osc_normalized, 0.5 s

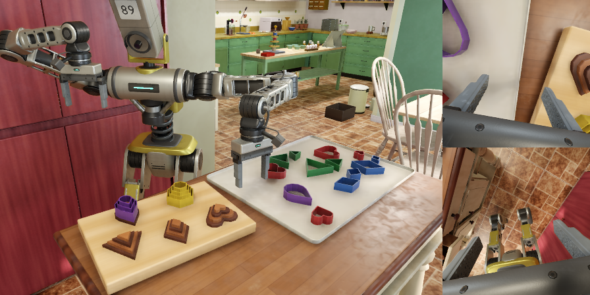R 325 -106 252, 0 0 -100, 0 -100 0, 110. L 424 427 88, 5 4 -100, 69 -73 0, 82. Base. Camera 1267 469 546, -91 -14 -40, -16 99 1

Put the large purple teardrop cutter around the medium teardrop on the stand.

[0.000, 0.000, 0.000, 0.000, 0.000, 0.000, -1.00, -0.309, 0.638, -0.122, -0.052, 0.056, 0.041, -0.50, 0.000, 0.000, 0.000]
